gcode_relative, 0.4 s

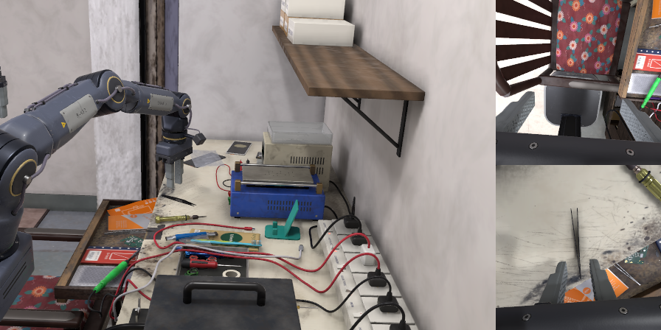R 647 -451 58, 1 0 -100, -87 49 -1, 28. L 445 -13 294, 0 0 -100, 0 -100 0, 110. Camera -858 -594 651, 94 -4 -33, -2 -100 5

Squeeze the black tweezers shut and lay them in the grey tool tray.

T1 G91 G1 X-4.2 Y-6.5 Z-36.7 A0.2 B0.4 C0.0 S28.3
